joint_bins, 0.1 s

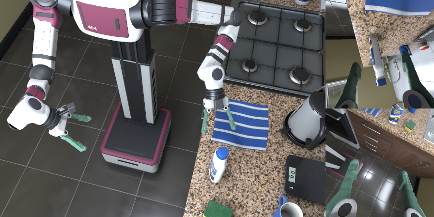R joints 50 2 67 -130 108 -73, 475 32 231, -16 62 -77, 97 24 0, 100. L joints -46 59 127 -6 -41 75, 295 486 148, 68 31 -67, -41 91 0, 100. Torso joints 895. Camera 885 436 1222, -50 -14 -86, -26 97 -1

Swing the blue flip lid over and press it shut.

128 128 129 128 128 128 254 127 127 129 126 127 129 255 128
